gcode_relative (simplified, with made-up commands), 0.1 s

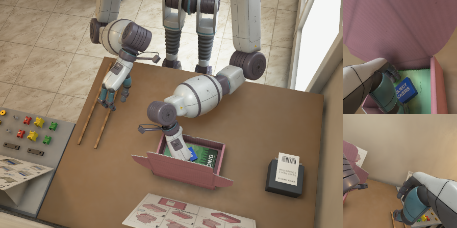R 595 -102 1042, 34 -8 -94, 84 -41 34, 35, tips 22 30 153, 30 86 155, 6 86 155. L 687 174 850, -12 16 -98, -76 -64 -1, 80, tips 21 -8 153, 30 -109 155, 6 -108 155. Base. Camera 1055 334 2087, -40 -19 -90, -28 96 -8

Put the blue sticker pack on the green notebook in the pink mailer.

T1 G91 G1 X0.0 Y0.0 Z0.0 A0.0 B0.0 C0.0 S35.4
T2 G91 G1 X-1.8 Y-0.5 Z16.2 A0.0 B0.0 C0.0 S78.5
